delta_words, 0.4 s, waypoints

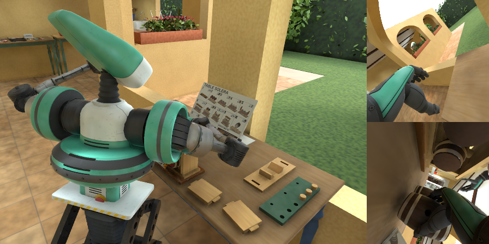R 2 629 1247, -11 35 93, -99 0 -11, 86, tips 19 -6 125, 21 95 125, 4 95 126, -13 95 122, -28 91 109. L -388 397 1318, -1 90 44, -21 42 -88, 81, tips 15 1 125, 21 -95 126, 4 -95 126, -13 -95 122, -27 -95 107. Base. Camera 712, 1 44 90, 100 -2 0

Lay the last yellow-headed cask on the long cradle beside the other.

R up 25 near 1 tipaway 0 close 15t493549499i499475500m500487499r500495501l500501500 L right 0 close 1t500500500r500500500l500500500 B500500500
